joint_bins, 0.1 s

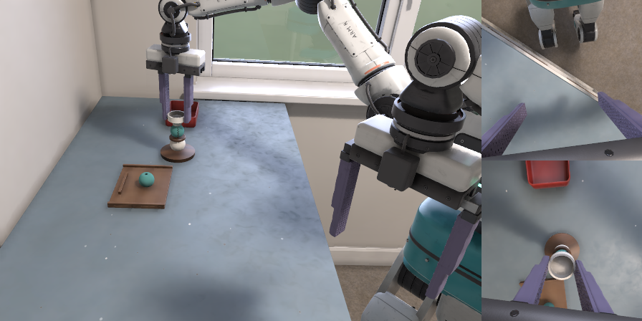R joints 7 131 -48 72 -37 75 100, 235 -706 112, 0 0 -100, -55 83 0, 45. L joints 117 -1 -82 80 -64 101 -95, 365 -73 193, 0 0 -100, 0 100 0, 128. Torso joints 214. Base. Camera 782 77 555, -61 -61 -51, -73 68 6

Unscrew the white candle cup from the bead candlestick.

134 125 130 128 120 131 95 70 128 128 128 128 128 128 128 255 128 128 128 128
